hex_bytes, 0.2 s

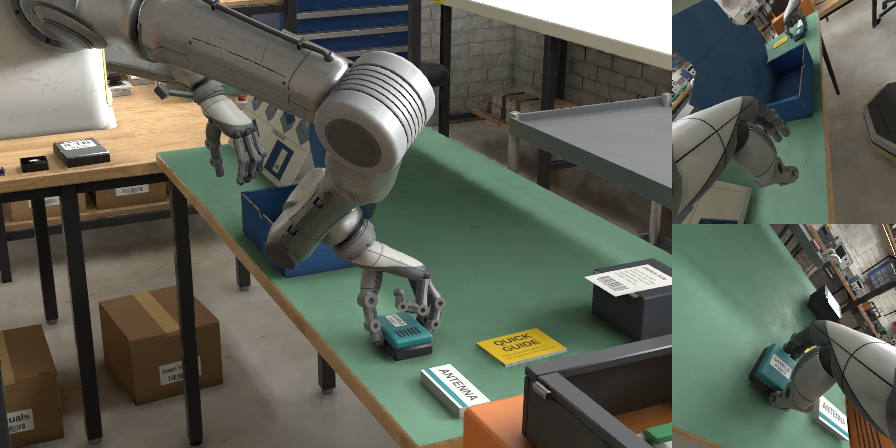R 82 676 1380, 8 98 -20, 93 0 36, 54, tips 13 16 134, 25 86 135, 6 86 135, -11 44 65. L -212 613 1951, 0 100 0, -78 0 62, 49, tips 13 -18 134, 25 -83 135, 7 -83 135, -11 -84 131. Base. Camera 1477, -1 35 94, 100 2 0

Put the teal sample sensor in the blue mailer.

7E68037978008008009F08008008008008008008008008008008067F480080080080080080086A800800800800800800800800800800800800800800800
